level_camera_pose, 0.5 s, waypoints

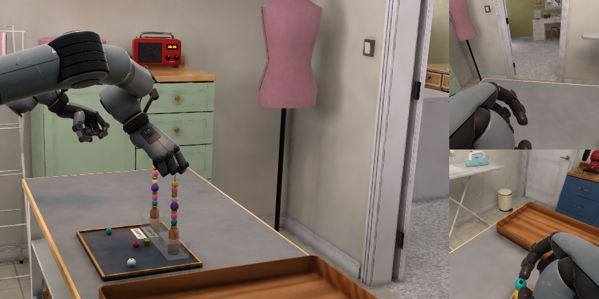R -105 423 1498, 28 88 39, 64 13 -76, 2, tips 17 32 107, 25 56 109, 6 45 66, -13 42 59. L -353 427 1810, 42 87 -27, -56 1 -83, 10, tips 17 -28 107, 26 -64 109, 6 -44 75, -13 -40 66. Base. Camera 640, 1 23 97, 100 -4 0
R474606625528588539564513424002t500500500i500500500m500500500r500500500 L412607703542587473444501417010t500500500i500500500m500500500r500500500 B500500500

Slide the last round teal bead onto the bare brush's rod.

R474610625529588539564513424001t501504499i500498498 Li499500500
